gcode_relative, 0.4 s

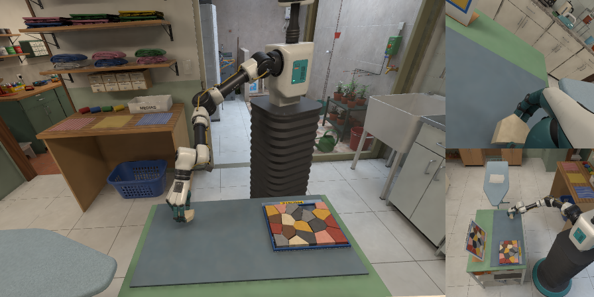R 330 -701 69, 0 -1 -100, 81 -59 0, 37, tips 14 21 124, 24 73 125, 6 72 125, -10 41 57, -22 42 51. Base. Camera 923 -736 674, -82 29 -49, 36 93 -6

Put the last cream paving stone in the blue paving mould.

G91 G1 X3.3 Y89.4 Z3.9 A0.1 B-0.3 C-8.0 S22.2
